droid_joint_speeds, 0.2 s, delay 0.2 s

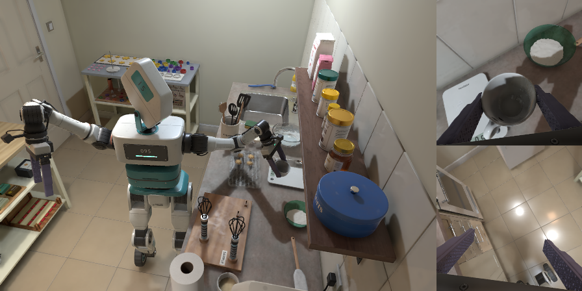R joints 154 40 -120 79 -58 97 -103, 487 -280 409, 34 0 -94, -66 -71 -25, 128. L joints -53 37 110 124 62 -113 18, 72 675 177, 21 50 -84, 87 -49 -8, 87. Torso joints 385. Base. Camera 1213 342 1193, -79 0 -61, -3 100 4

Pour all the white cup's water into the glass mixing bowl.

[0.00, -0.01, 0.00, -0.02, 0.00, 0.01, -0.01, 0.00, 0.09, 0.41, -0.37, 0.00, 0.11, 0.17, 0.28, 0.42, -0.004, 0.000, 0.000, 0.00]
